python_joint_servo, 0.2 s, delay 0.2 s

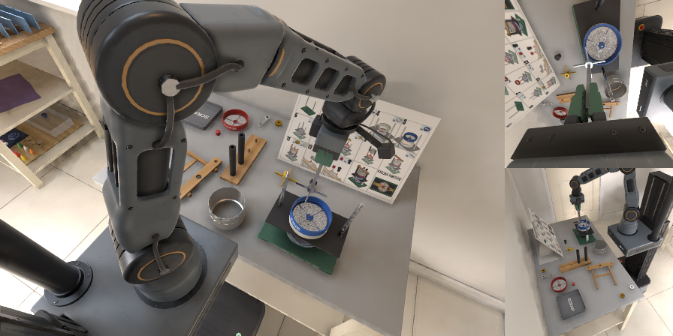R joints 33 7 111 0 62 59, 390 -210 306, 0 0 -100, -100 3 0, 7. Torso joints 509. Base. Camera -36 -217 741, 57 25 -78, 45 -89 5
arm.servo_j([0.569, 0.127, 1.929, 0.005, 1.086, 1.027])
arm.gripper.move(0.007)
torso.move(0.509)
base.move(0.000, 0.000, 0.000)

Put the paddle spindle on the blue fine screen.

arm.servo_j([0.689, 0.099, 2.035, 0.004, 1.008, 0.915])
arm.gripper.move(0.000)
